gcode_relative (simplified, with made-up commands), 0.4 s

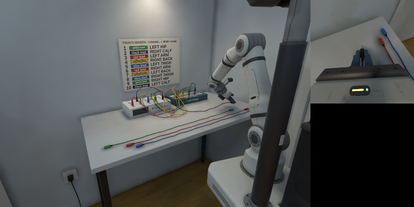R 533 -211 44, -2 -73 -69, -100 6 -4, 13. Base. Camera -399 573 427, 92 -22 -32, -24 -97 -4

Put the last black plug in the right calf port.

G91 G1 X36.1 Y18.3 Z41.6 A11.1 B-7.8 C-9.0 S0.0
